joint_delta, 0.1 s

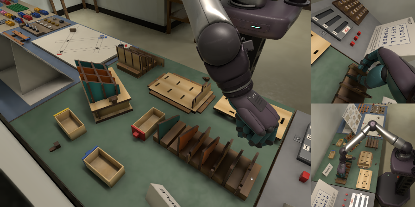R joints 21 74 66 78 -36 46 -59, 571 242 894, -1 0 -100, -1 100 0, 13, tips 15 33 124, 23 60 125, 6 61 126, -10 40 66, -21 39 59. Torso joints 710. Base. Camera 924 260 1277, -55 -47 -69, -64 77 -2

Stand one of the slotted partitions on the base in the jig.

R429538488405498510491500t500500500i500500500m500500500r500500500l500500500
